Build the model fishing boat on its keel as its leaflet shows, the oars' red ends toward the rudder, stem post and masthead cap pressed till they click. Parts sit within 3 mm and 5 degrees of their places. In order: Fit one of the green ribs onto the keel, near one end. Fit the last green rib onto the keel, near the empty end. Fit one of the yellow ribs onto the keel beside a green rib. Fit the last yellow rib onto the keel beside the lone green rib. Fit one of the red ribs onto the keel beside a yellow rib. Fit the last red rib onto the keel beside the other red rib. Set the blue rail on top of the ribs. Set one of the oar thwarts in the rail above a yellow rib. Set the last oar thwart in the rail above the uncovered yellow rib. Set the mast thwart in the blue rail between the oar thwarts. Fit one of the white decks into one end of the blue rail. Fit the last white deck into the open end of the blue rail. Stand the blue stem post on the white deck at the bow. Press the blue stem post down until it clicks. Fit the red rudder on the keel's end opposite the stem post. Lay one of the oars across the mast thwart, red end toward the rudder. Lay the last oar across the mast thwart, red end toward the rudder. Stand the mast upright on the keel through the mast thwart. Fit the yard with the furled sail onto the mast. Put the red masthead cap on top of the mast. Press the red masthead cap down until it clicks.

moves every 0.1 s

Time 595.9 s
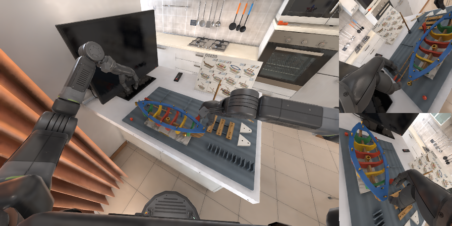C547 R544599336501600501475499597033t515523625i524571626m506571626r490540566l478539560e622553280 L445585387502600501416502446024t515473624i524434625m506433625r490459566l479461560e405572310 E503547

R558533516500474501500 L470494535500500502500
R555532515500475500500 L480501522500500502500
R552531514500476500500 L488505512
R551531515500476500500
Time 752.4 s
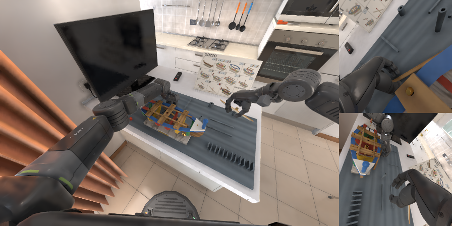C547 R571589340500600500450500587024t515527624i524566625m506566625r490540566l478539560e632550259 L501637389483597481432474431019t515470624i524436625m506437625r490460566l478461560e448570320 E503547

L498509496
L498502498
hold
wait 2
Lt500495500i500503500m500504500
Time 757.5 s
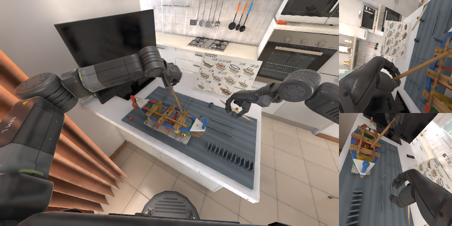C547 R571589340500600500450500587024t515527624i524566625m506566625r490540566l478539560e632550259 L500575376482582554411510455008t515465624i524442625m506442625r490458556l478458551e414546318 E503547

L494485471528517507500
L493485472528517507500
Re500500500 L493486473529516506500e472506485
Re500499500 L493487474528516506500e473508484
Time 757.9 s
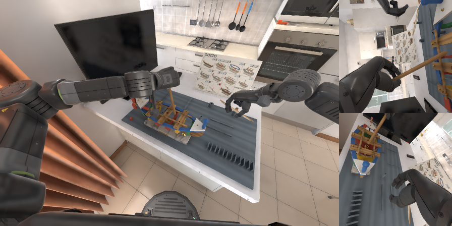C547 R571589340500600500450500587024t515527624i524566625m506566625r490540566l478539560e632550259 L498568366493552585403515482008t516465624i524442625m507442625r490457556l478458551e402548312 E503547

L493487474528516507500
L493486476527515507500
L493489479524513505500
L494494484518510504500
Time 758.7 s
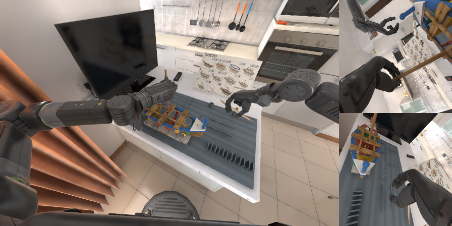C547 R571589340500600500450500587024t515527624i524566625m506566625r490540566l478539560e632550259 L496564356513511599401506512008t516465624i524442625m507442625r490457556l478458551e389557302 E503547

hold
hold
L499499499
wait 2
L500501499500500501500
L500503499500500503500
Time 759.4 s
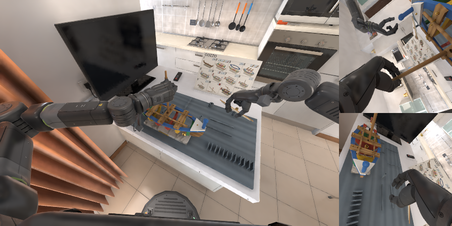C547 R571589340500600500450500587024t515527624i524566625m506566625r490540566l478539560e632550259 L496565356512511599401505512008t516465624i524442625m507442625r490457556l478458551e389558302 E503547

L500505499500500503500
L500504499500500503500
hold
hold
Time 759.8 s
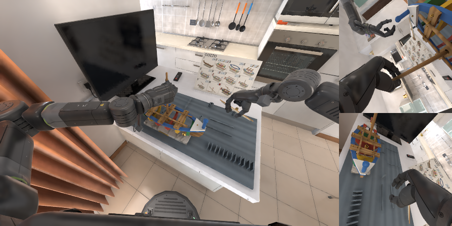C547 R571589340500600500450500587024t515527624i524566625m506566625r490540566l478539560e632550259 L497567356512512599401502512008t516465624i524442625m507442625r490457556l478458551e389557303 E503547

L499500499
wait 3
L499498499
hold
L499502499
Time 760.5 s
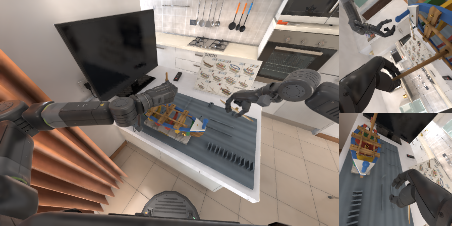C547 R571589340500600500450500587024t515527624i524566625m506566625r490540566l478539560e632550259 L497567356512512599401502512008t516465624i524442625m507442625r490457556l478458551e389557303 E503547

L499506499
L499509499
L499508499
L499509499
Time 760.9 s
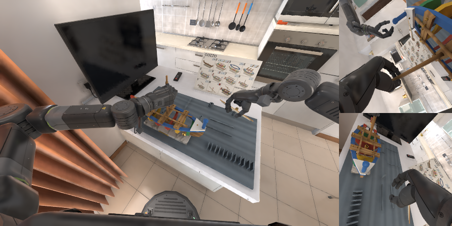C547 R571589340500600500450500587024t515527624i524566625m506566625r490540566l478539560e632550259 L497570356512512599401502512008t516465624i524442625m507442625r490457556l478458551e389560302 E503547

L499509499e499504499
L499508499
L499506499
L499504499
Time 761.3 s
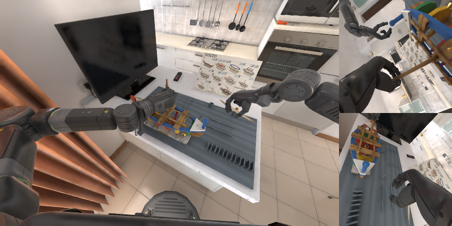C547 R571589340500600500450500587024t515527624i524566625m506566625r490540566l478539560e632550259 L497574356512512599401502512008t516465624i524442625m507442625r490457556l478458551e389562302 E503547

hold
hold
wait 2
L499503498
L499507498501500500500
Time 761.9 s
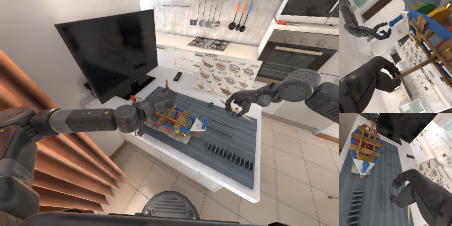C547 R571589340500600500450500587024t515527624i524566625m506566625r490540566l478539560e632550259 L497575356512512599401502512008t516465624i524442625m507442625r490457556l478458551e389563302 E503547

L499510498
L499510499
L499509499
L499508499
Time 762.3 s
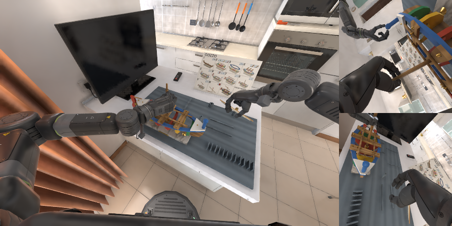C547 R571589340500600500450500587024t515527624i524566625m506566625r490540566l478539560e632550259 L497579356512511599401502512008t516465624i524442625m507442625r490457556l478458551e390566301 E503547

L499506499
L499506499
hold
L500501499
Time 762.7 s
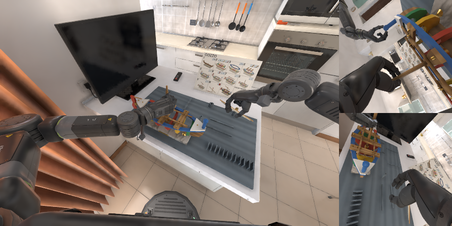C547 R571589340500600500450500587024t515527624i524566625m506566625r490540566l478539560e632550259 L497582356512511599401502512008t516465624i524442625m507442625r490457556l478458551e390568301 E503547

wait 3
Lt500496499i499502499m500502499
Lt501500500i500500501m500501500
Lt500501500i500499500m500499500
Lt500501500i500498500m500498500
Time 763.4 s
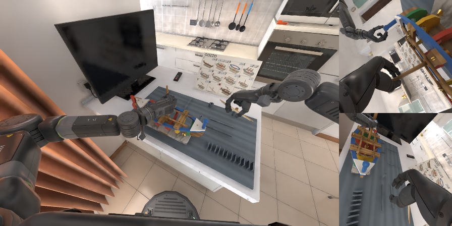C547 R571589340500600500450500587024t515527624i524566625m506566625r490540566l478539560e632550259 L497582356512511599401502512010t516467624i524442626m507441625r490457556l478458551e390568301 E503547

Lt500502500i500497500m500497500
Lt500503500i500497500m500497500
Lt500506500i500492500m500493500r500501502l500501503
Lr500502506
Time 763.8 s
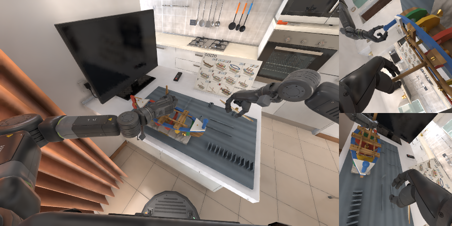C547 R571589340500600500450500587024t515527624i524566625m506566625r490540566l478539560e632550259 L497582356512511599401502512021t515471624i524435626m507436625r490458558l478459552e390568301 E503547

Lr500501505l501502506
Li500499500l501501504
Lr500500502l500500503
Lr500500502l500500502
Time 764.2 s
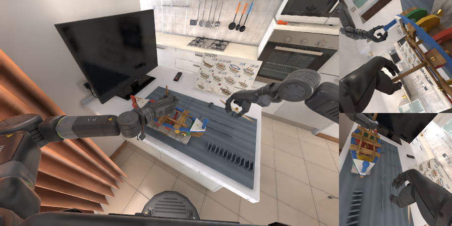C547 R571589340500600500450500587024t515527624i524566625m506566625r490540566l478539560e632550259 L497582356512511599401502512025t515473624i524433626m507433625r490459563l478460557e390568301 E503547

R502499502500502500500t500494500i500506500m500506500 L498498496r500500502
R506498507501506500500t500492500i500508500m500508500 L498498490r500500502l501500502
R514503516502512500500 L497497481
R524513527503520500500 L496496472r500500501l501500501
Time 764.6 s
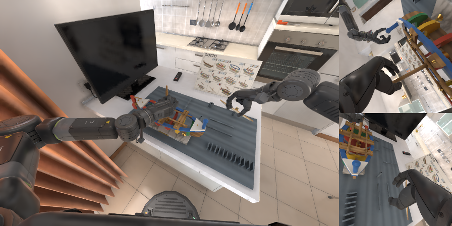C547 R575590345500600501461499592039t515520624i524574625m506574625r490540566l478539560e632550259 L496581351512511599401502512025t515473624i524433626m507433625r490459565l479460559e389569300 E503547

R532523536503527499500 L494496472499499500500r500501501e495497496
R537528542504531499500 L492496480497498499500e494495496
R539529545505533499500 L487495494493496497500r500501501
R540530546505533499500 L480495507487494495500
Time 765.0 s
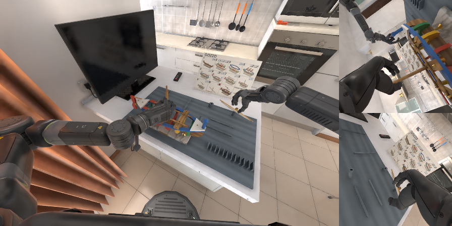C547 R591602362502600506503494600040t515520624i524574625m506574625r490540566l478539560e630554265 L492580345508517598400505508025t515473624i524433626m507433625r490460566l479461559e386567298 E503547

R539530546505533499500 L473494517483491494500
R539529545505533499500 L469493521480490493500
R534526539505529499500 L468493522479489493500
R525521529504522499500 L468492522479489493500
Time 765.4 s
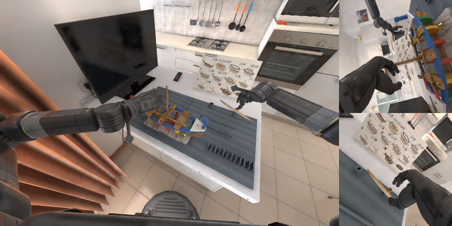C547 R606613379505599510544489589040t515520624i524574625m506574625r490540566l478539560e623560277 L480579353498544590401514491025t515473624i524433626m507433625r490460566l479461559e381559293 E503547

R515517517502514499500 L467492522478489492500
R507516508501507499500 L467492522478489492500
R502513502501503499500 L467492522479489492500
R500507499 L468493522479489493500
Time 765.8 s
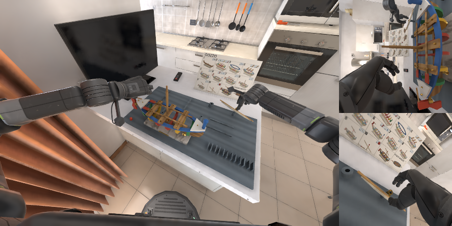C547 R609620383507599510552487584040t515520624i524574625m506574625r490540566l478539560e619564282 L466577363491569572406518471025t515473624i524433626m507433625r490460566l479461559e377550290 E503547

L467494523478489493500e498482497
L467494523478489492500e501483500
L467493523479489492500
L468494523479489492500
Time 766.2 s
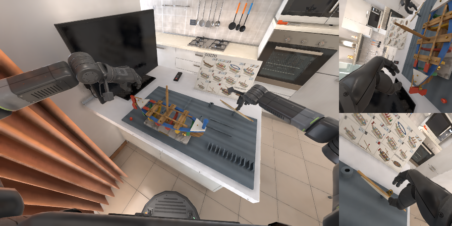C547 R609620383507599511552487584040t515520624i524574625m506574625r490540566l478539560e619564282 L453576372490588546414516452025t515473624i524433626m507433625r490460566l479461559e377544289 E503547

L467494524478489493500
L467495524478489493500
L468494523479490493500
L468495522480490493500
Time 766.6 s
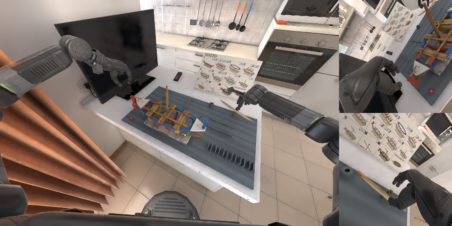C547 R609620383507599511552487584040t515520624i524574625m506574625r490540566l478539560e619564282 L440574381495599516423506436025t515473624i524433626m507433625r490460566l479461559e381542294 E503547

L473495518483491494500
L481497513488493496500
L489498507494496498500
L495498502498498499500
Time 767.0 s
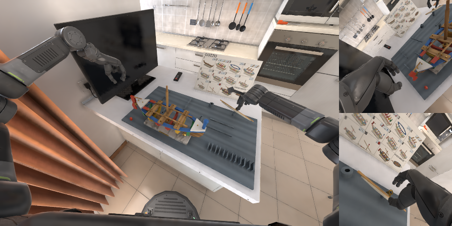C547 R609620382507599511552487584040t515520624i524574625m506574625r490540566l478539560e619564281 L433574385500600500429500430025t515473624i524433626m507433625r490460566l479461559e386541299 E503547

hold
L500499498
hold
hold
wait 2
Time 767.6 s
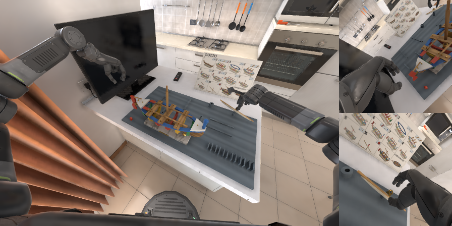C547 R609620382507599511552487584040t515520624i524574625m506574625r490540566l478539560e619564282 L433574385500600500429500429025t515473624i524433626m507433625r490460566l479461559e386541299 E503547

hold
R501499499 L501499499
hold
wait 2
R500505497501498500500
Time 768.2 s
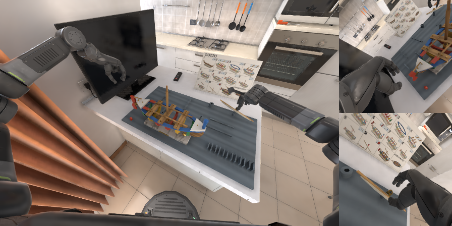C547 R610620383507599511552487584040t515520624i524574625m506574625r490540566l478539560e619564281 L433574385500600500429500429025t515473624i524433626m507433625r490460566l479461559e386541299 E503547

R500512497
R500517497501498499500
R499517499
R500511499
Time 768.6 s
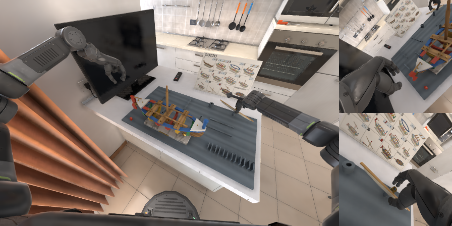C547 R610627382508599512550486586040t515520624i524574625m506574625r490540566l478539560e619567281 L433574385500600500429500429025t515473624i524433626m507433625r490460566l479461559e386541299 E503547

R500503499
hold
Rt500503500i500498500m500497500
Rt500505500i500496500m500495500
Rt500505500i500496500m500495500
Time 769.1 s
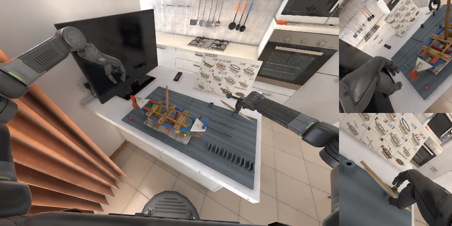C547 R610627382508599512550486586035t515522624i524572625m506572625r490540566l478539560e619567281 L433574385500600500429500429025t515473624i524433626m507433625r490460566l479461559e386541299 E503547

Rt500504500i500496500m500495500
Rt500504500i500496500m500495500
Rt500499500i500496500m500495500
Rt500498500i500496500m500495500
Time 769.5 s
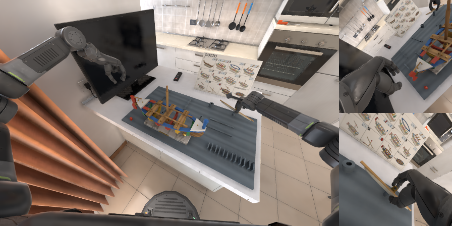C547 R610627382508599512550486586027t515524624i524567625m506565625r490540566l478539560e619567281 L433574385500600500429500429025t515473624i524433626m507433625r490460566l479461559e386541299 E503547

Ri500496500m500495500
Ri500496500m500500499
Rt500502500i500501500m500499499
Rt501506499i500499500m500497499r500501499l501500499
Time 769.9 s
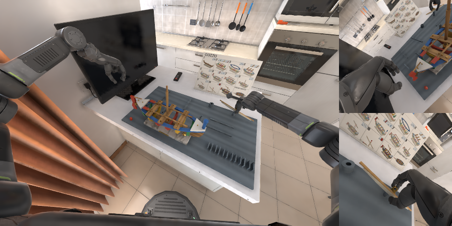C547 R610627382508599512550486586027t515522624i524564625m506564625r490540566l478539560e619567281 L433574385500600500429500429025t515473624i524433626m507433625r490460566l479461559e386541299 E503547

Rr500500498l501500497
Rt500505499r500500497
Ri499498499m500497499r500500497
Rl500501498
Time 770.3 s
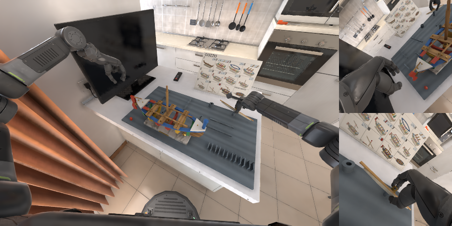C547 R610627382508599512550486586025t515524624i524565626m506563625r491540563l479539557e619567281 L433574385500600500429500429025t515473624i524433626m507433625r490460566l479461559e386541299 E503547

Rm500497499r499501498
hold
hold
R499492499e501494501
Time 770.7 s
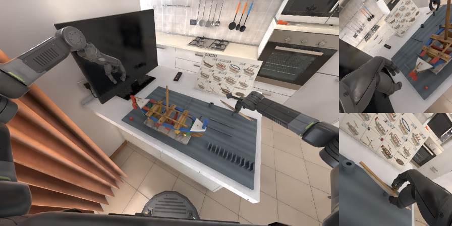C547 R610627382508599512550486586024t515524624i523565625m506562625r490541561l479540555e619567281 L433574385500600500429500429025t515473624i524433626m507433625r490460566l479461559e386541299 E503547

R499483499
R498471499
R494465498r500501499l500500499
R485467496500500501500
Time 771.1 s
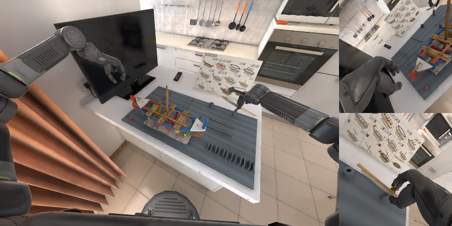C547 R608616382508599512550485586024t515524624i523565625m506561625r490541561l478540555e620563280 L433573385500600500429500429025t515473624i524433626m507433625r490460566l479461559e386541299 E503547

R473472493
R459473489i500497500
R447470487499500500500e492490513
R440469485e488487518
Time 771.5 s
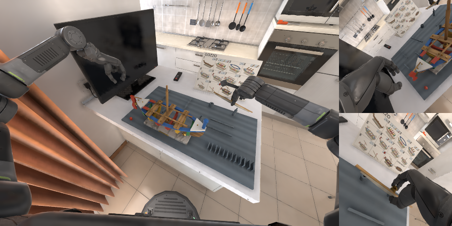C547 R591605378507599512550486586024t515525624i524565626m506561625r490541560l478540554e619560283 L433573385500600500429500429025t515473624i524433626m507433625r490460566l479461559e386541299 E503547

R438468484498500501500t500506499i499496499m500498499
R437467484498499501500r500500499
R437467484
R437468484
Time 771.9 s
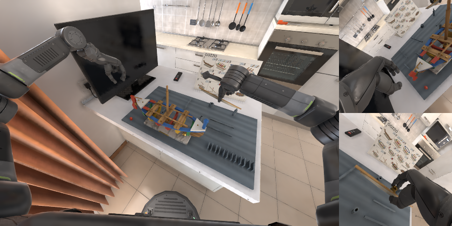C547 R566592372506599511549488586023t514525624i524565626m506561625r490541560l478540554e612556292 L433574385500600500429500429025t515473624i524433626m507433625r490460566l479461559e386541299 E503547

R437468484498500501500e465486531
R437467484e462484530
R438467484e458481529
R438468484499499501500e457472525
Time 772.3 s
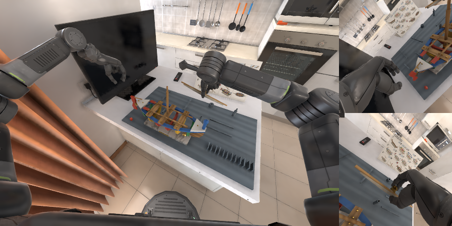C547 R540580366505599509550490586023t514525624i524565626m506561625r490541560l478540554e598550304 L433574385500600500429500429025t515473624i524433626m507433625r490460566l479461559e386541299 E503547

R438469484t501505500e456458520
R439466484499499501500t501504500m500499500e453442513
R439467484498499500500t501505499e449438506
R442468484t501506499m500498500e447441499
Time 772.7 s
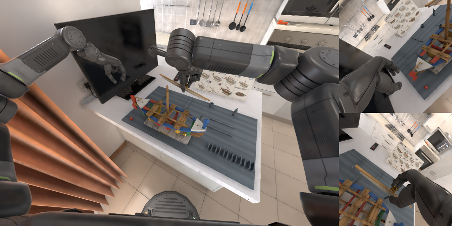C547 R514566360505600507548492587023t515525624i524565626m506561625r490541560l478540554e579528310 L433574385500600500429500429025t515473624i524433626m507433625r490460566l479461559e387541299 E503547

R445470485499500501500i500496499e448456497
R456476488e458472496
R468485491e468480495
R483495495e481488496
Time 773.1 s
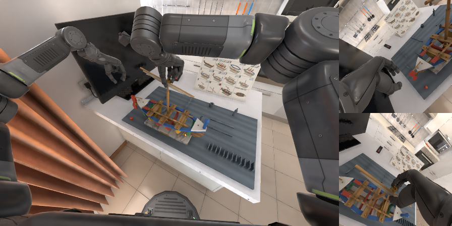C547 R497559356504600507549492587023t515525625i524565626m506560625r490541560l478540554e561514308 L434574385500600500429500429025t515473624i524433626m507433625r490460566l479461559e387541299 E503547

R494503497500499501500t501505499m500499499
R500505498
Rr500500501
Rm500499500
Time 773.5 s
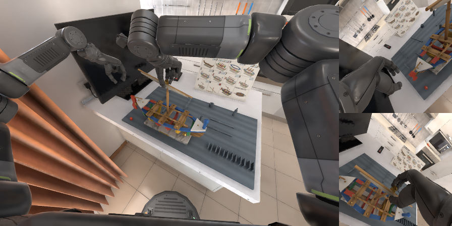C547 R496560356503600506548493587023t515525624i524565626m506560625r490541560l478540554e559514308 L434574385500600500429500429025t515473624i524433626m507433625r490460566l479461559e387541299 E503547

hold
hold
hold
hold
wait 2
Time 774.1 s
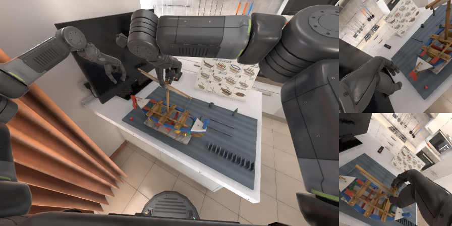C547 R496560356503600506548493587023t515525624i524565626m506560625r490541560l478540554e559514308 L434574385500600500429500429025t515473624i524433626m507433625r490460566l479461559e387541299 E503547

hold
R502500498
hold
R502499499
hold
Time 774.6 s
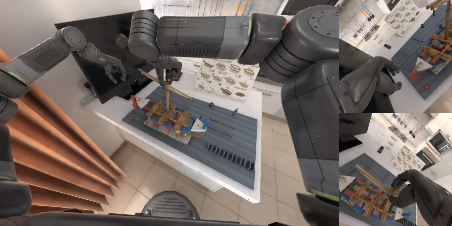C547 R497560356503600506548493587023t515525624i524565626m506560625r490541560l478540554e560514308 L434574385500600500429500429025t515473624i524433626m507433625r490460566l479461559e387541299 E503547

hold
R502500498500503500500
R502500498501506500500
R502501498502508501500
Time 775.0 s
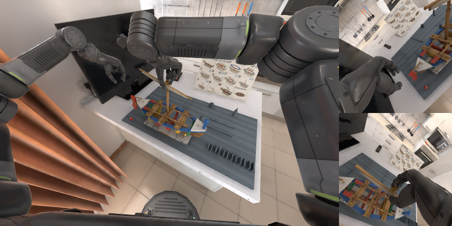C547 R497560356504600507553492585023t515525624i524565626m506560625r490541560l478540554e559514308 L434574385500600500429500429025t515473624i524433626m507433625r490460566l479461559e387541299 E503547

R502502498502508501500
R502503498
R502505499500503500500
R502505499500501500500
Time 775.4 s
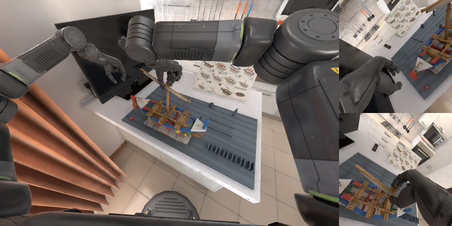C547 R497563356503600508558492581023t515525624i524565626m506560625r490541560l478540554e557515309 L434574385500600500429500429025t515473624i524433626m507433625r490460566l479461559e387541299 E503547

R501505499
hold
hold
R501499498
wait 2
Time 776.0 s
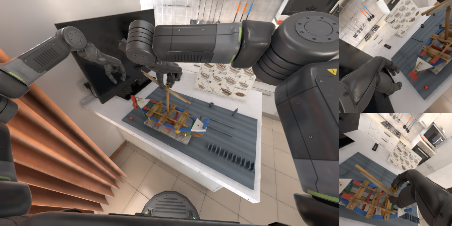C547 R497564356503600508558492581023t515525624i524565626m506560625r490541560l478540554e557516309 L434574385500600500429500429025t515473624i524433626m507433625r490460566l479461559e387541299 E503547

R502499499
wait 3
R501503498499500501500
R501507498
R502510499498499501500
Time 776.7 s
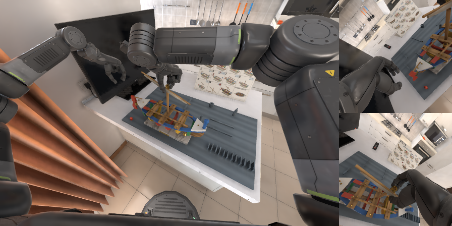C547 R497566355503600507558493581023t515525624i524565626m506560625r490541560l478540554e558517310 L434574385500600500429500429025t515473624i524433626m507433625r490460566l479461559e387541299 E503547

R502509499498499501500t501503499i499497499
R502505499t500501500i500499500m500499500
Rt500499500i500501500m500501500
Rt500499500i500502500m500502500
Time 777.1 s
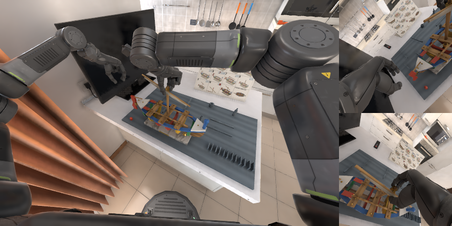C547 R497568355502600505557495582025t515523625i524566626m506561625r490541560l478540554e558518310 L434574385500600500429500429025t515473624i524433626m507433625r490460566l479461559e387541299 E503547

Rt500498500i500502500m500503500
Rt500498500i500503500m500503500
Rt500495500i500506500m500508500r500500501l500500501
Rt500495500i500507500m500511500r500499503l501499502
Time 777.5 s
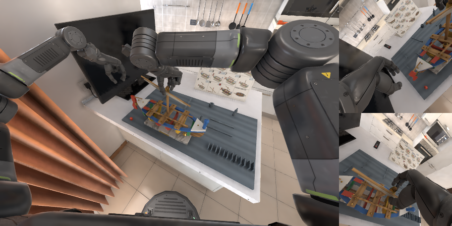C547 R497568355502600505558495582034t515520625i524571626m506567625r490541561l478540555e558518310 L434574385500600500429500429025t515473624i524433626m507433625r490460566l479461559e387541299 E503547

Rt500498500l501499504
Rr500499503
Ri499501500r500500502
Rr500500502l500500502
Rl500500501
Rr500500501
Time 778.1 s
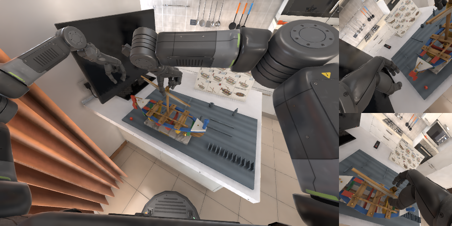C547 R497568355502600505558495582041t515519625i523575626m506574625r490540566l479539559e558518310 L434574385500600500429500429025t515473624i524433626m507433625r490460566l479461559e387541299 E503547

hold
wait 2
Le502509503
Re499498499 Le503517505
Le504521506
